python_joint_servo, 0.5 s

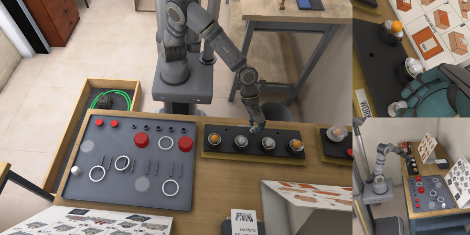R joints -17 14 37 114 -52 29 64, 372 341 944, 0 0 -100, 89 46 0, 13, tips 13 27 104, 20 55 106, 5 51 105. Torso joints 514. Base. Camera 871 110 1735, -55 -8 -83, -10 99 -3
arm.servo_j([-0.299, 0.249, 0.651, 1.986, -0.902, 0.506, 1.120])
arm.gripper.move(0.013)
arm.move_thumb(0.013, 0.027, 0.104)
arm.move_index(0.020, 0.055, 0.106)
arm.move_middle(0.005, 0.051, 0.105)
torso.move(0.514)
base.move(0.000, 0.000, 0.000)

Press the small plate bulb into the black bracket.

arm.servo_j([-0.298, 0.249, 0.652, 1.985, -0.900, 0.507, 1.118])
arm.gripper.move(0.004)
arm.move_thumb(0.013, 0.030, 0.104)
arm.move_index(0.020, 0.047, 0.106)
arm.move_middle(0.005, 0.048, 0.105)
